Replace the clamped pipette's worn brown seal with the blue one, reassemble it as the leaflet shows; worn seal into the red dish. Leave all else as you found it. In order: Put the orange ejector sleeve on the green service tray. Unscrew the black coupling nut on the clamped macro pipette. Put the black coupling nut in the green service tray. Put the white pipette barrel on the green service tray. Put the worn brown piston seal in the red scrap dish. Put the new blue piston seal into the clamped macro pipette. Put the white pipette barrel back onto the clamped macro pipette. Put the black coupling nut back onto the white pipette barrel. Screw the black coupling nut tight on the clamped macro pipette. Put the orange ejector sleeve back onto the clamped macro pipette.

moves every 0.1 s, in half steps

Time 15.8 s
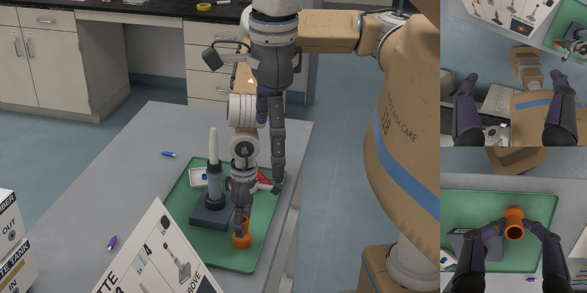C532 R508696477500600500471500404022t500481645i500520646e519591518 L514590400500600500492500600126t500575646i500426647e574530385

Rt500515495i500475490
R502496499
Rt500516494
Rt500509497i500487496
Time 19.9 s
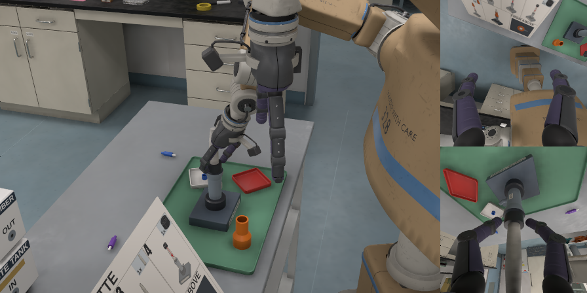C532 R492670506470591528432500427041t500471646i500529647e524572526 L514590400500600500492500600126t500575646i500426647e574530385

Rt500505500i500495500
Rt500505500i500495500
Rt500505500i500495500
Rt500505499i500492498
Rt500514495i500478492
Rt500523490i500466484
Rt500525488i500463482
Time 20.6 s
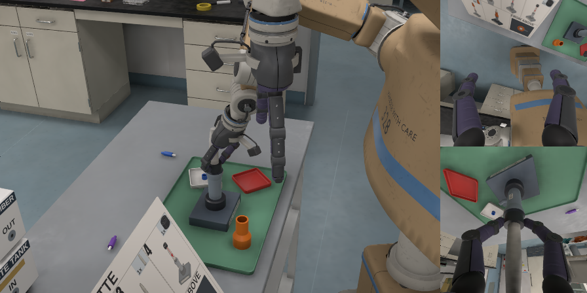C532 R492670506470591528432500427029t500477646i500523646e523572526 L514590400500600500492500600126t500575646i500426647e574530385

R502496499500492500500t500526488i500463482
R503496501500476500500
R503496501501460502500t500525489
R504496500501446502500
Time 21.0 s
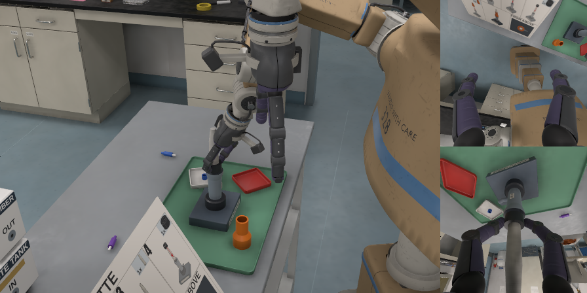C532 R492670506466591523444500417028t500478645i500523646e524571529 L514590400500600500492500600126t500575646i500426647e574530385

R505496502500428500500e513510581
R505496502499408498500
R506496504500396500500e538536631 L504498499
R504496505498394501500
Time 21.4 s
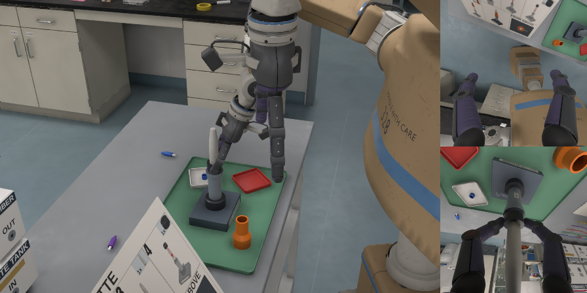C532 R492670506460592499502500400028t500478645i500523646e529575550 L513590400500600500492500600126t500575646i500426647e574530385

R504496505500394500500
R501494504501392502500
R501496504501394502500e536538557
R501496504500394500500
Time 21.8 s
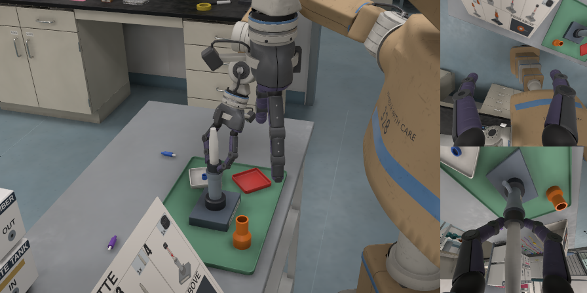C532 R492670506471591472571501430028t500478645i500523646e539582568 L514590400500600500492500600126t500575646i500426647e574530385

R500496504500392500500
R499496503500392500500
R499496503500396500500
R499496503500394500500e449490426
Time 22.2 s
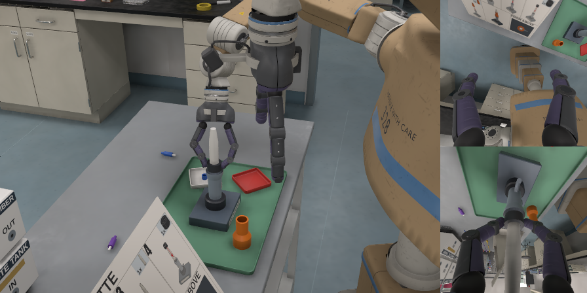C532 R491670506499591459600500499028t500478645i500523646e535583564 L514590400500600500492500600126t500575646i500426647e574530385

R500496500500416500500e453502431
R503494501502458499500
hold
hold
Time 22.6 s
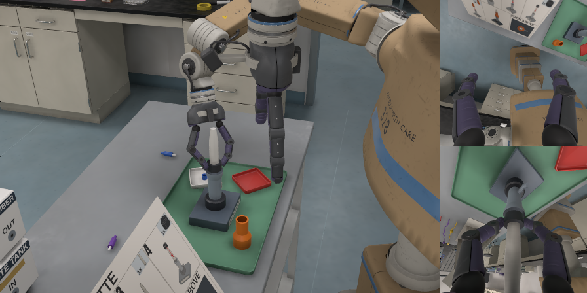C532 R491670506514591462593501536028t500478645i500523646e530583556 L513590400500600500492500600126t500575646i500426647e574530385

hold
R504496499500500500500
hold
hold
hold
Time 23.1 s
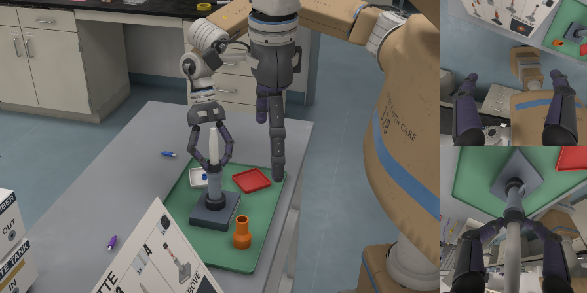C532 R491670506514591462593501536028t500478645i500523646e530583556 L514590400500600500492500600126t500575646i500426647e574530385

R504496499500500500500
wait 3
R504496500502502499500t500518493i500473489
R505496502502504499500t500505499i500492498
R505496502502506499500t500499500i500501500
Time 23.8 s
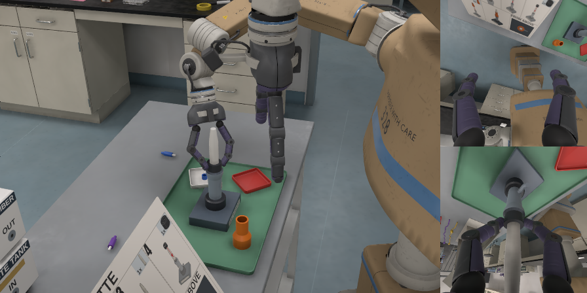C532 R491670506514591462594500535029t500477646i500523646e530583556 L513590400500600500492500600126t500575646i500426647e574530385

R504494500500512500500t500497500i500503500
R506492500500544500500t500496500i500505500
R509488501502580499500t500495500i500506500
R508486499506600498500t500495500i500504500
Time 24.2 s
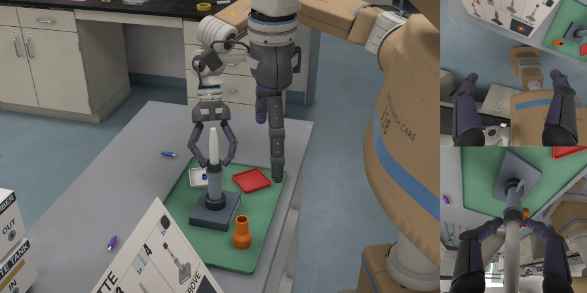C532 R492669507502592460600500505039t500472646i500527646e535585564 L513590400500600500492500600126t500575646i500426647e574530385

R507484495512606497500t500498500e519502525
R505488491518610491500e492482486
R504494490520610486500
R503496490520610479500
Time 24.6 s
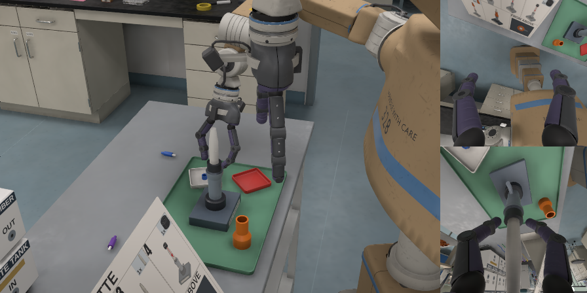C532 R492667507482595475580499440043t500470646i500529646e534583563 L514590400500600500492500600126t500575646i500426647e574530385

R501496491516608476500
R500498496512610471500e459478415
R500498496506610472500e471472421
R499494496502608478500
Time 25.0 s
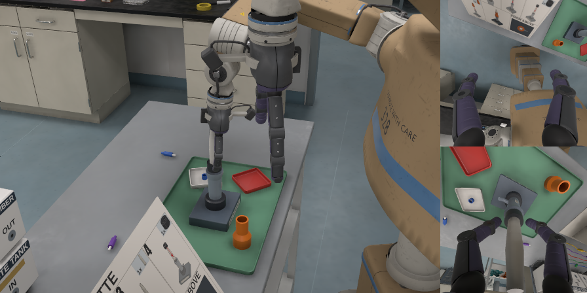C532 R492667506490600498512499401043t500470646i500530646e527578547 L513590400500600500492500600126t500575646i500426647e574530385

R499496498498608484500e488494466
R503498501496608491500
R503496501499608496500e496506495
R504498500499610498500e498500494
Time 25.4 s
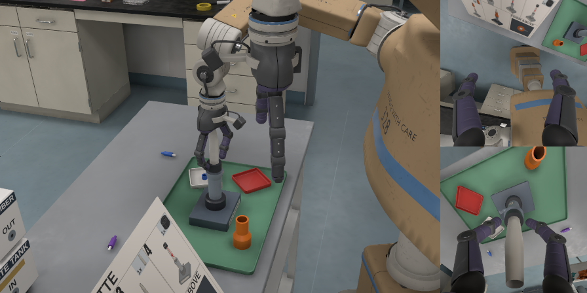C532 R491667506500600500429500429043t500470646i500530646e525579544 L514590400500600500492500600126t500575646i500426647e574530385

R503498497500608500500
R501498497501612502500
R502498499500602500500e497516503
R503498501500566500500
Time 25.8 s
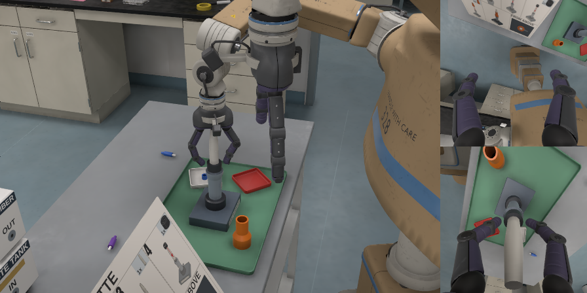C532 R491667506500600500400500490043t500470646i500530646e525580544 L514590400500600500492500600126t500575646i500426647e574530385

R504498500500526500500
R504496499
hold
Rt500505500i500495500
